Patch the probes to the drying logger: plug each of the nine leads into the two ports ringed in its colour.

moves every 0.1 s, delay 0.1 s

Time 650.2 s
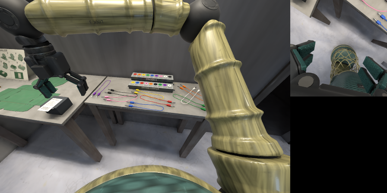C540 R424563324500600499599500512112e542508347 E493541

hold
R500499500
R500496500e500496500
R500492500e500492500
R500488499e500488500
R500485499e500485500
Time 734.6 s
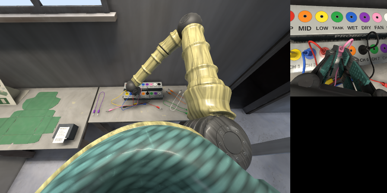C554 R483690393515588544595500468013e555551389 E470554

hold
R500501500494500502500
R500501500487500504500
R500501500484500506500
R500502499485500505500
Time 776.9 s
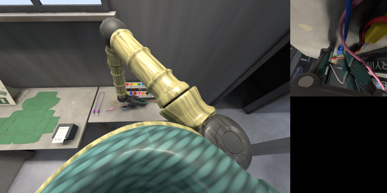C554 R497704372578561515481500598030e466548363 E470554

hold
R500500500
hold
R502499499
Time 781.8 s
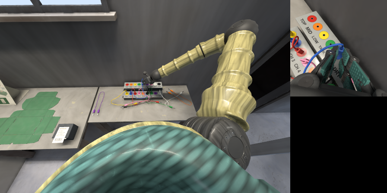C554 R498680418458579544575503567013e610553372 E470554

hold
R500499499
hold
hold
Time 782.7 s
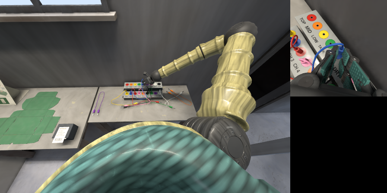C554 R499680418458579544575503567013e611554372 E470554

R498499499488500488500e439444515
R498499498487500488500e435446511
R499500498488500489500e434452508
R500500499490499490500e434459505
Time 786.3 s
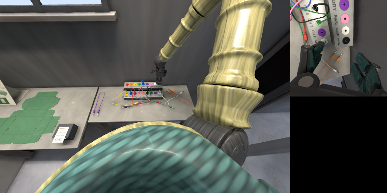C554 R537662409519597518534476591080e570499364 E470554

R529505499500488485500
R530506499500488485500e477503506
R530507498499488486500
R529508498499488486500
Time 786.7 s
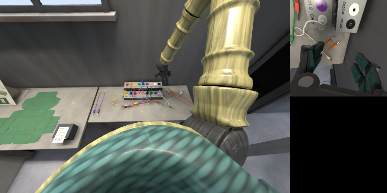C554 R551664409535591523511471595080e561499366 E470554

R528509499500488485500
R528509499501488485500
R528509498500488486500e484515511
R528510498500488486500e486519513
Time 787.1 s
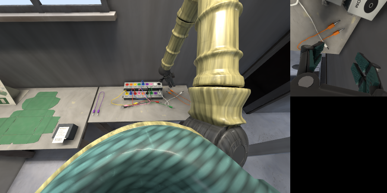C554 R564668408549582530487472595080e551503370 E470554

R528512498500488486500e485522514
R526513498500488486500e485524514
R525514498500487485500e485528515
R526514497500487485500
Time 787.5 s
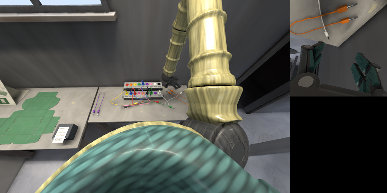C554 R576673407558571540465478591080e545512376 E470554

R526515497500488486500
R525516498500488486500
R524518498500488486500
R521519497500489486500
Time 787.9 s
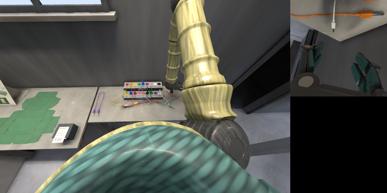C554 R587680407563558551444489582080e538526383 E470554

R517520497500491489500
R512518498500493492500
R506510498
hold
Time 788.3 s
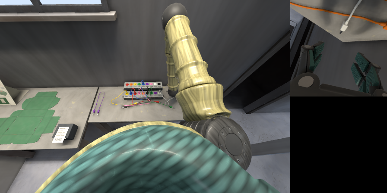C554 R595688406564548560432499573080e533544388 E470554

R500499499500500500500
hold
R500501499500500500460
R497509499500502500460
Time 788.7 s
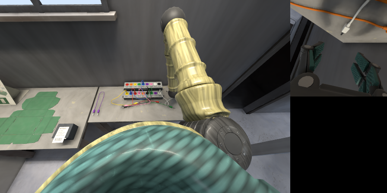C554 R595689406564547561431500573080e532546388 E470554

R495518498500504500460
R495524498500505500460e498525504
R497526498500506500500e500527504
R499522499500505500500e500522503
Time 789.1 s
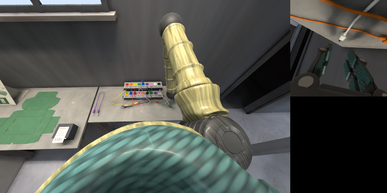C554 R594696405567547557435500576039e531552389 E470554

R499515499500503500500e499516502
R499508499e500509501
R499504499e502503501
hold
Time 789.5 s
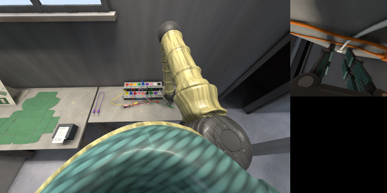C554 R594704404570546554439500579029e531559390 E470554

hold
hold
R500502500500500501471
hold
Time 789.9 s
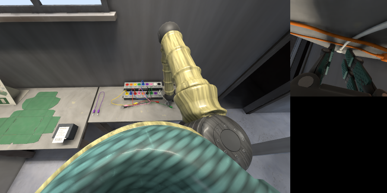C554 R594704405570546554439500579029e531560391 E470554

hold
hold
R498499501
R494487498500501502500
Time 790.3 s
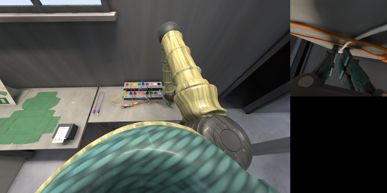C554 R594704404570546554439500579013e531560391 E470554

R490473493501503504500
R483468486502506509500
R477472479501509513500e520452491
R473478477501510515500e524455490
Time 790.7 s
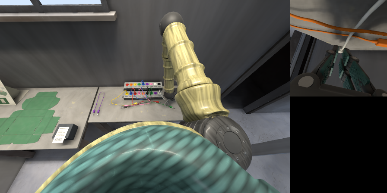C554 R590695401569551551443495582013e533547388 E470554

R471483477501510515500e525461489
R470487475501510515500
R470488474501511515500
R469490474501511516500
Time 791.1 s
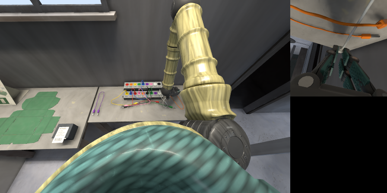C554 R577687391563565542459482589013e543530384 E470554

R469492473501510516500
R469493474501510516500e532485492
R469492475501511516500e533488491
R468491476501511515500e532490491
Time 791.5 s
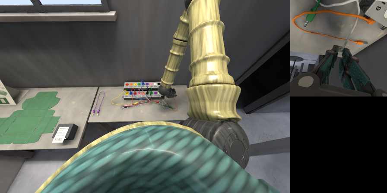C554 R564683380552578535478473594013e555521380 E470554

R466490477501510515500
R465488481501510516500
R465486486501510516500
R466483494501510516500
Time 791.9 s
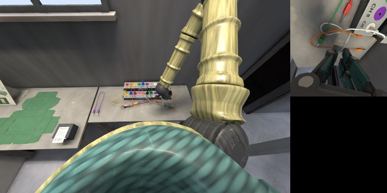C554 R549679370539587529500468595013e568517376 E470554

R469479503501511516500
R475477515501511516500
R482478525502510516500
R487480532502510516500e545494477
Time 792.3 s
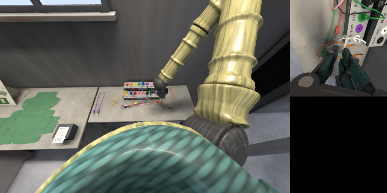C554 R536670372522594526523469592013e582511369 E470554

R491482535501510515500e543499479
R492485537501510515500e540504482
R493488539502510515500e537509485
R496493540502510515500e535515488
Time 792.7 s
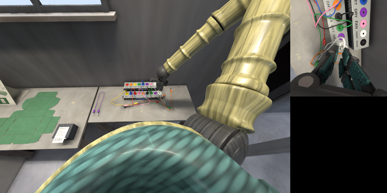C554 R531662387504597526544475587013e600509360 E470554

R497497540502510515500e533521492
R498501541502510516500e531528495
R499506541503511516500
R499515537502511516500
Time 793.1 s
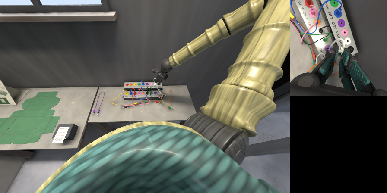C554 R530661404486595529561486578013e613517356 E470554

R499523531502510515500
R500527520502508511500
R501527509502505508500
R500516501
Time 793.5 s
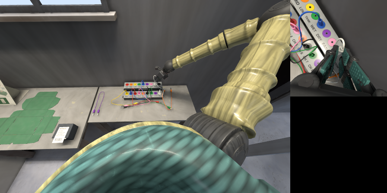C554 R530670418471590534573498568013e624536356 E470554

R500505498501501501500
hold
R498499499500500500500
hold
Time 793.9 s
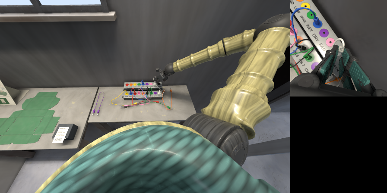C554 R530674418469588536575500566013e628544356 E470554

hold
R500506500
R499511500499500499500
R499513500
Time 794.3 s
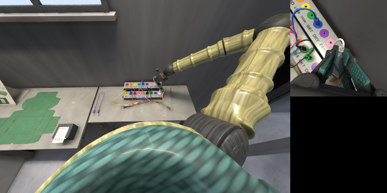C554 R530675419469588536575500566013e628544357 E470554

R499511499
R500507498
hold
R500500500
